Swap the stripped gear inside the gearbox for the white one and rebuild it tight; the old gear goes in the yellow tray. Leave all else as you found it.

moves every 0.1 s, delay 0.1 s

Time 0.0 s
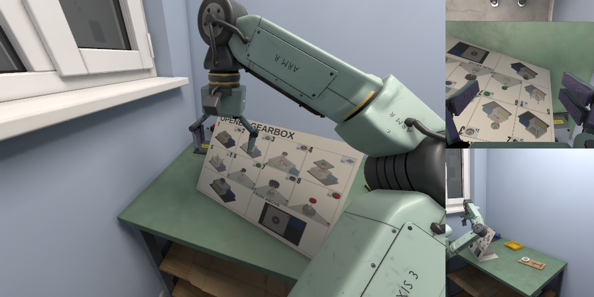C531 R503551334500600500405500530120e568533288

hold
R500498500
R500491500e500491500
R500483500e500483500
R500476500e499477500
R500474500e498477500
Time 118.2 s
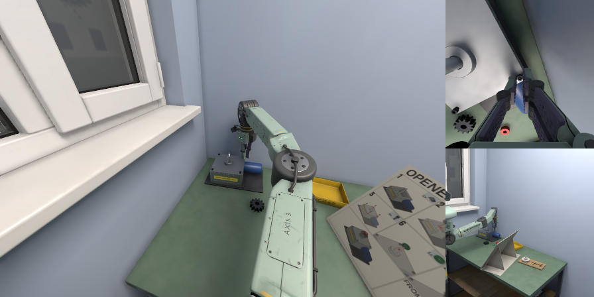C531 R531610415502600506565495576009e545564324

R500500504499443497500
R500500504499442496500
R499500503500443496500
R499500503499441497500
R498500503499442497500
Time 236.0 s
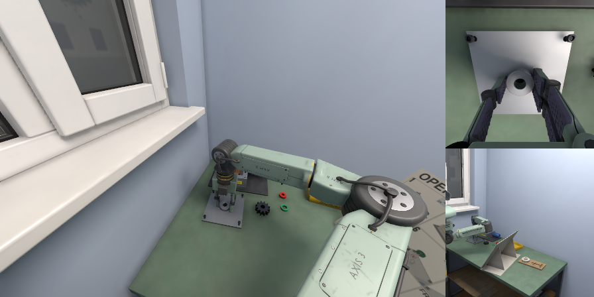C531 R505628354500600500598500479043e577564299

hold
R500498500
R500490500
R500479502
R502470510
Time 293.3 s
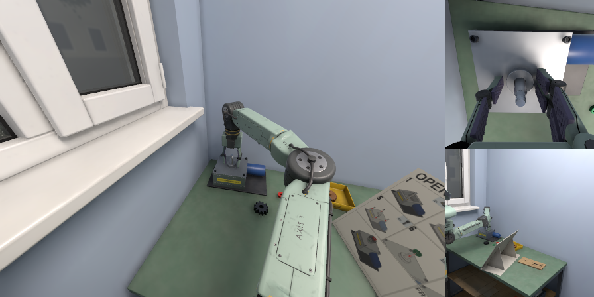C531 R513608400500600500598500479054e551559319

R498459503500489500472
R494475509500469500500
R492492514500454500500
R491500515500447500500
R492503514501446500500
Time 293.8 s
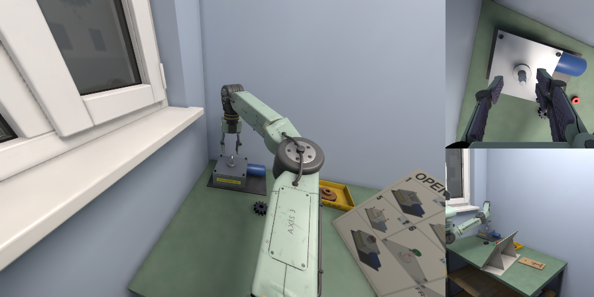C531 R511593404500600500599500516054e543554322

R492503513501446501500
R493504513501445500500
R493505513502446500500
R492507513502445500500
R493507513502446500500
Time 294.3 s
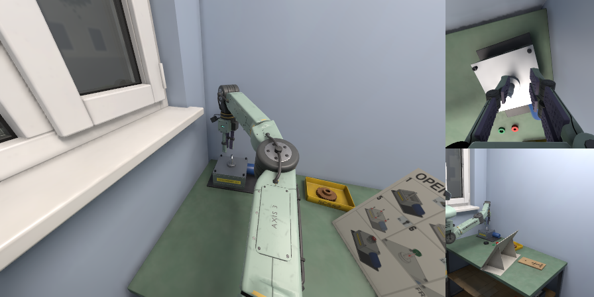C531 R508594410499600500550500586033e533558327

R493507513502446499500
R493508512502445499500
R492509512501445499500
R494510511502446499500
R494510510502448499500
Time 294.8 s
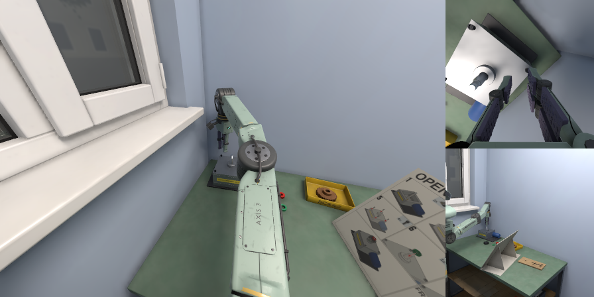C531 R504599417498600501448498585026e521561331

R496511509502451499500
R496511507502457499500
R497512505501466499500
R499508502501479500500
hold
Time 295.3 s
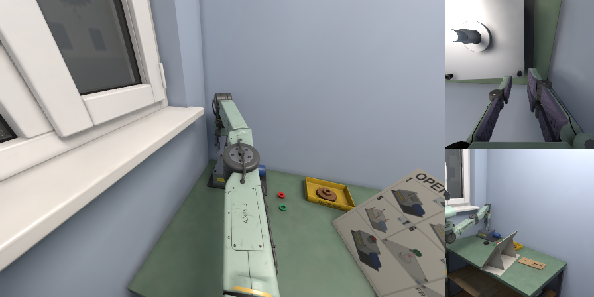C531 R501605421498600502402497521026e513564332

hold
R499500500500500500500
hold
R500500500
hold
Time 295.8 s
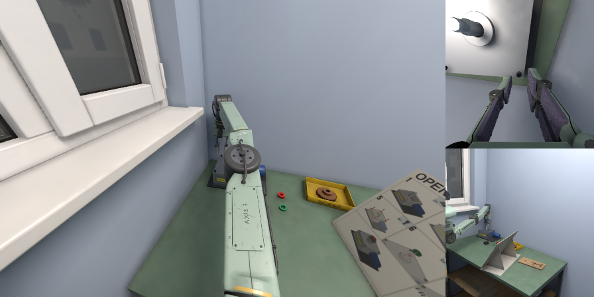C531 R501606421497600502401497513026e515565332

R500502500500500500492
R500506501
R501509501
R501509500
R500506500
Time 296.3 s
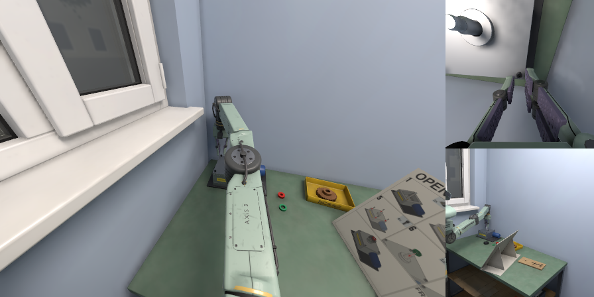C531 R501608421497600502401497513018e516566332

R500503500
hold
hold
R500500500500500500490
hold
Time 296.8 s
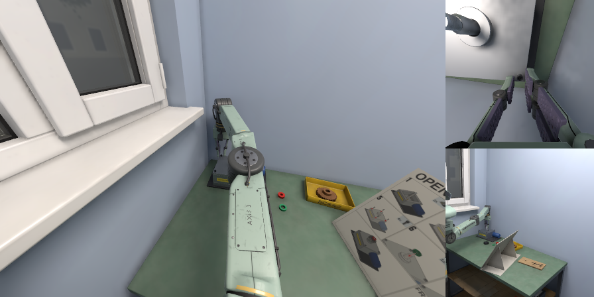C531 R501609421497600502401497513018e517566332

hold
hold
hold
hold
hold
hold
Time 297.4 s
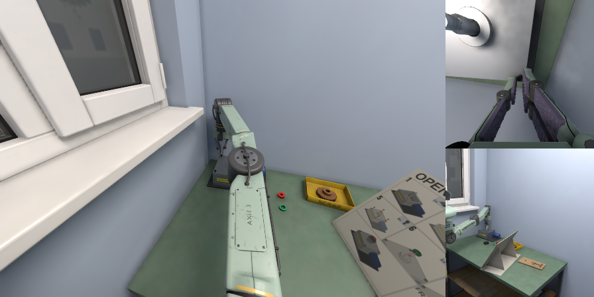C531 R501610421497600502401497513009e517566332

R501500500499523500500
R502500499499547501500
R503500498499557501500
R503500498499557501500
R502500497498558502500
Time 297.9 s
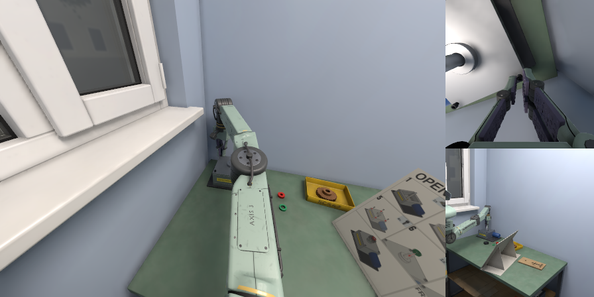C531 R502610421498600503427497569009e519566332

R501500497498558502500
R500500497498559502500
R500500497498559501500
R499500497499558501500
R499500497499557501500
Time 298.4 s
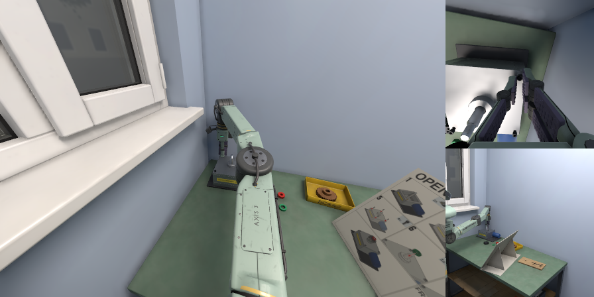C531 R503610419497600502524499597009e523566332

R498500498499558502500
R498500498498555502508
R498500499499536501500
R499501500499516500500
R500500500500504500500
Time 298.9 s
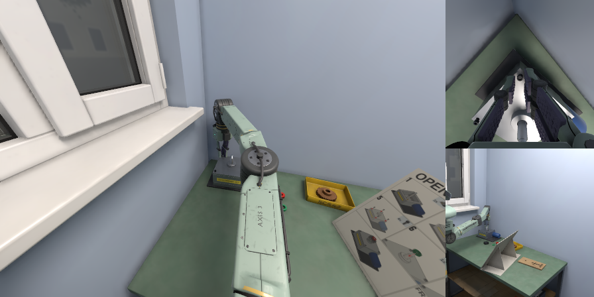C531 R502610418497600502588501548017e526565331

hold
hold
hold
R501501501500478500500
R502501502501457499500
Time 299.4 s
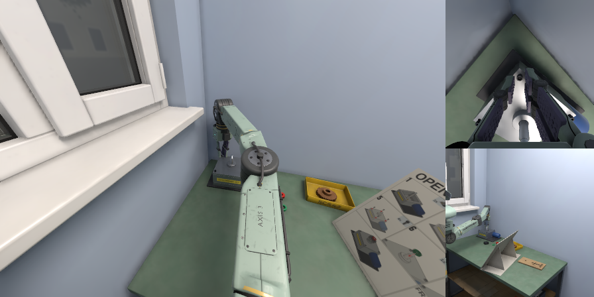C531 R502610418497600503588501548017e526565331

R502500502501446499500
R502500502502445499500
R501500503502445499500
R501500503502446498500
R499500503501445498500
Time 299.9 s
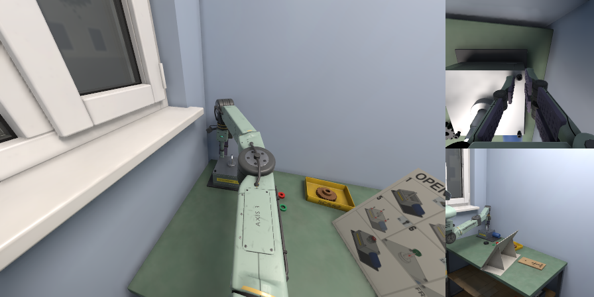C531 R503610420497600502511498599017e524566331

R499500503501446498500
R499500503501446499500
R499499502502446499500
R498500502502446499500
R498500502502446498500
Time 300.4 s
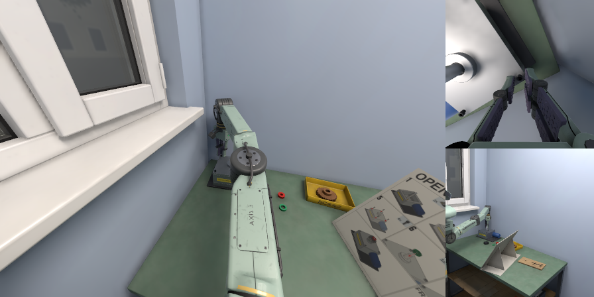C531 R502610421497600502424496565017e519566332

R497500501501446498500
R497499501501449499491
R497499500501466500500
R499500500501485500500
hold
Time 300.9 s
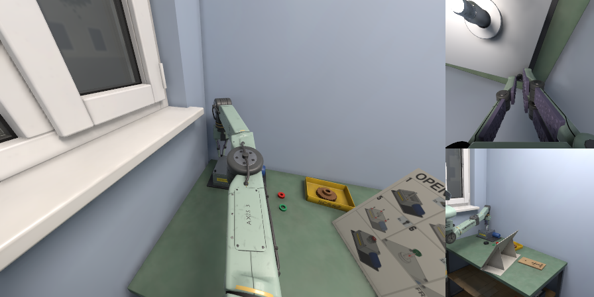C531 R501609421497600502400497492010e517566333

hold
R501501500499522500500
R502501500498544501500
R503501499498553501500
R503501499499554501500
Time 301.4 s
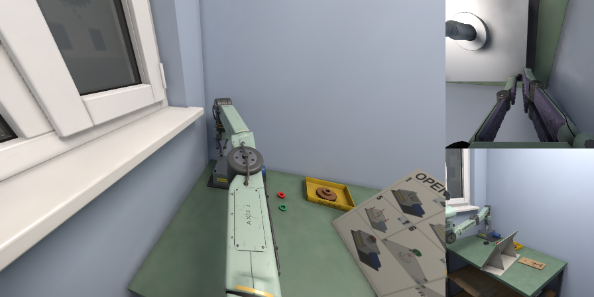C531 R501609421497600502405497530009e517566333

R502501498499555501500
R502501498499555501500
R501501497498553502500
R501501497498554502500
R500501497498554501500
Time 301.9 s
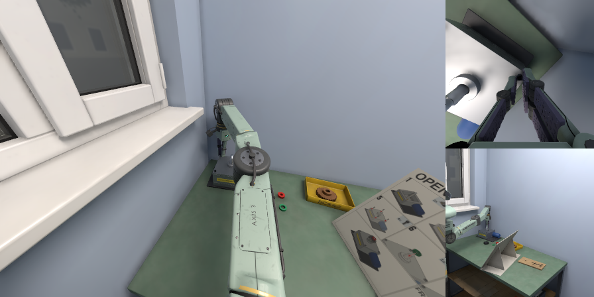C531 R503610420497600502462497593009e521566332

R500501497499553501500
R499501497499553501500
R498500498498554502500
R498500498498555502500
R498500498499552501507
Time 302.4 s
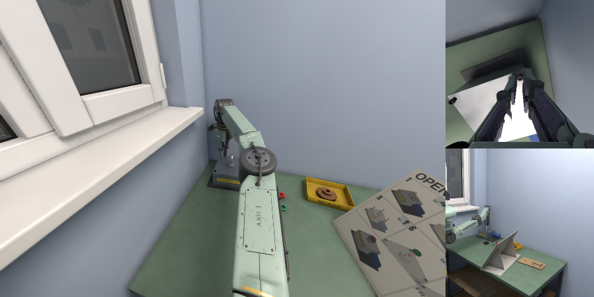C531 R502610419497600502563500578009e525566331

R499501498499534501500
R500501499499514500500
hold
hold
R500499500500500500500
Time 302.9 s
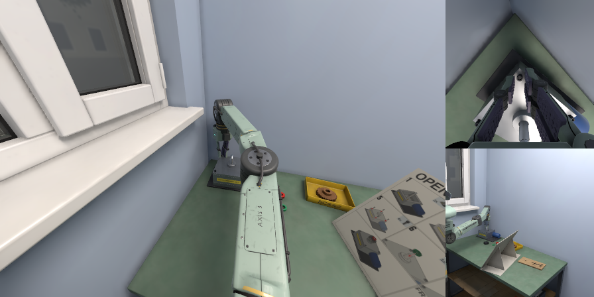C531 R502610418497600502589501547016e526565331

hold
hold
hold
R501500501501478500500
R502500502501457499500
R502501502501446499500
